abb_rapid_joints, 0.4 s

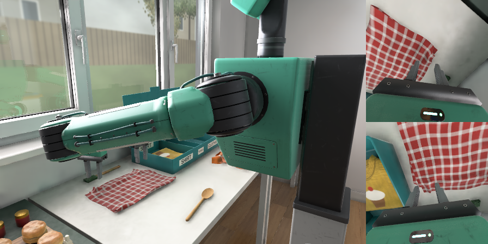R joints 79 21 -96 79 81 -78 60, 650 -78 83, 0 0 -100, 1 100 0, 42. L joints 75 27 -89 72 79 -81 -23, 692 160 80, -1 0 -100, 94 35 -1, 41. Torso joints 690. Base. Camera -148 732 543, 55 -80 -24, -82 -57 0
T_ROB_R: MoveAbsJ [78.9,21.3,-96.3,78.9,81.3,-78.0,59.7], vmax, fine, tool0;
T_ROB_R: g_MoveTo 41.8;
T_ROB_L: MoveAbsJ [75.0,26.6,-88.9,72.4,78.9,-80.9,-23.2], vmax, fine, tool0;
T_ROB_L: g_MoveTo 40.8;
Set_torso [689.7];
Set_base [0.0,0.0,0.0];

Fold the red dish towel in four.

T_ROB_R: MoveAbsJ [78.9,21.4,-96.2,79.4,81.6,-78.4,59.9], vmax, fine, tool0;
T_ROB_R: g_MoveTo 42.8;
T_ROB_L: MoveAbsJ [75.6,26.4,-89.8,72.5,79.5,-80.4,-22.1], vmax, fine, tool0;
T_ROB_L: g_MoveTo 42.7;
Set_base [0.0,-0.1,0.0];
